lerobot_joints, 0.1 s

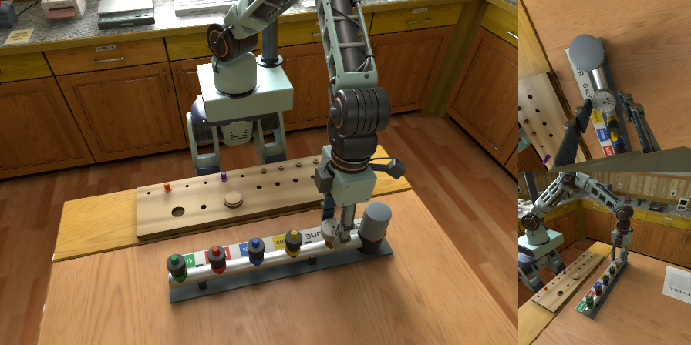R joints -32 43 -37 80 27 65 -97, 596 95 111, 0 0 -100, 100 -2 0, 58. Torso joints 352. Base. Camera 976 -139 694, -69 15 -71, 23 97 -2
{"j1.pos": -32.3, "j2.pos": 43.4, "j3.pos": -36.5, "j4.pos": 79.9, "j5.pos": 26.6, "j6.pos": 65.4, "j7.pos": -96.6, "grip.pos": 42, "t1.pos": 351.7, "forward.pos": 0.0, "left.pos": 0.0, "turn_left.pos": 0.0}

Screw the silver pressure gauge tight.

{"j1.pos": -30.7, "j2.pos": 42.6, "j3.pos": -33.6, "j4.pos": 80.0, "j5.pos": 24.2, "j6.pos": 64.8, "j7.pos": -106.6, "grip.pos": 32, "t1.pos": 351.7, "forward.pos": 0.0, "left.pos": 0.0, "turn_left.pos": 0.0}
